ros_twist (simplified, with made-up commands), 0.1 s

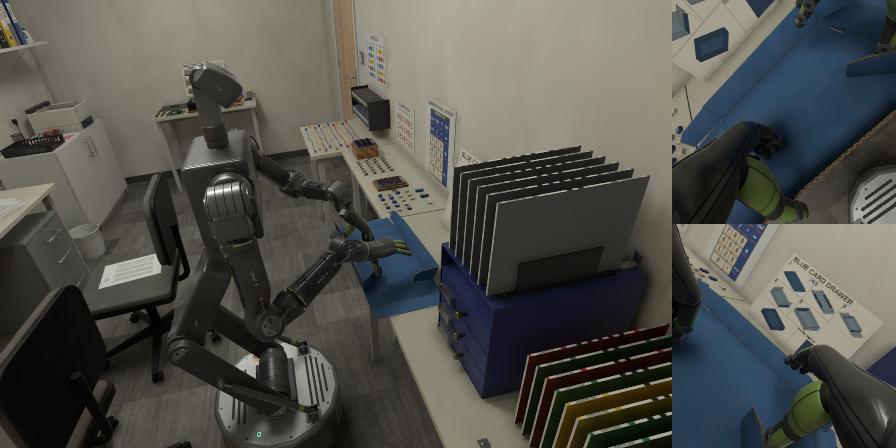R 472 -99 65, 39 15 -91, 87 28 41, 96, tips 14 -11 123, 21 106 124, 4 107 126, -12 107 122, -28 105 102. L 392 81 29, -29 2 -96, -95 11 29, 76, tips 15 1 125, 21 -91 125, 4 -90 125, -12 -87 121, -27 -85 110. Base. Camera 180 -1100 834, 11 86 -50, 98 -19 -10

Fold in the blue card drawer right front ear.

right_twist: {linear: {x: -0.025, y: 0.030, z: 0.000}, angular: {x: 0.03, y: 0.00, z: -0.08}}
right_gripper: {position: 0.096}
right_thumb: {thumb_x: 0.000, thumb_y: 0.000, thumb_z: 0.000}
right_index: {index_x: 0.000, index_y: 0.000, index_z: 0.000}
right_middle: {middle_x: 0.000, middle_y: 0.000, middle_z: 0.000}
right_ring: {ring_x: 0.000, ring_y: 0.000, ring_z: 0.000}
right_little: {little_x: 0.000, little_y: 0.000, little_z: 0.000}
left_twist: {linear: {x: 0.000, y: 0.000, z: 0.000}, angular: {x: 0.00, y: 0.00, z: 0.00}}
left_gripper: {position: 0.075}
left_thumb: {thumb_x: 0.000, thumb_y: 0.000, thumb_z: 0.000}
left_index: {index_x: 0.000, index_y: 0.000, index_z: 0.000}
left_middle: {middle_x: 0.000, middle_y: 0.000, middle_z: 0.000}
left_ring: {ring_x: 0.000, ring_y: 0.000, ring_z: 0.000}
left_little: {little_x: 0.000, little_y: 0.000, little_z: 0.000}
cmd_vel: {linear: {x: 0.000, y: 0.000}, angular: {z: 0.00}}
